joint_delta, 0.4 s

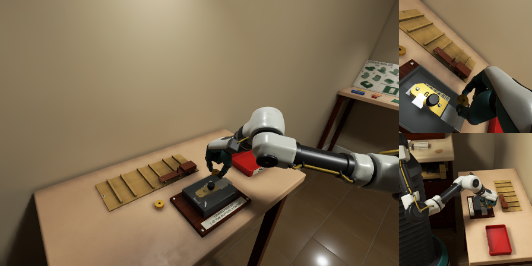R joints -13 44 116 19 -65 41, 407 -419 924, 3 -1 -100, 94 -33 3, 9, tips 15 30 124, 16 64 125, 7 44 69, -10 40 61, -21 40 56. Torso joints 429. Base. Camera 276 65 1313, 33 -82 -47, -90 -42 9

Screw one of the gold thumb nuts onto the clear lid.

R591337470286316641491t502516495i503483494m500500495r500501497l500500497 B500500500
